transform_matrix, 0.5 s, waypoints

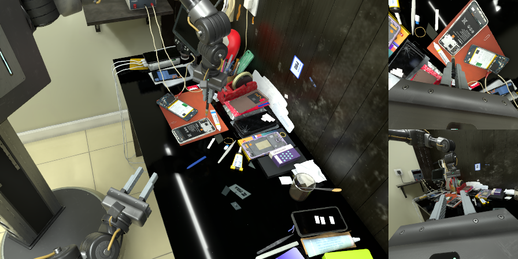R 487 82 194, 1 99 11, 100 -1 5, 34. L 488 504 121, 0 0 -100, -99 10 0, 9. Camera 763 -273 879, -25 61 -75, 91 42 4
right matrix: -0.056 0.998 0.009 0.487 -0.109 -0.015 0.994 0.082 0.992 0.055 0.110 0.194; gripper: 0.034
left matrix: -0.103 -0.995 -0.003 0.488 -0.995 0.103 0.002 0.504 -0.002 0.003 -1.000 0.121; gripper: 0.009

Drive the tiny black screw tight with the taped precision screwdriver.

right matrix: -0.057 0.998 0.010 0.487 -0.108 -0.016 0.994 0.082 0.992 0.055 0.109 0.194
left matrix: 0.828 -0.560 -0.004 0.489 -0.560 -0.828 -0.003 0.505 -0.001 0.005 -1.000 0.122; gripper: 0.000
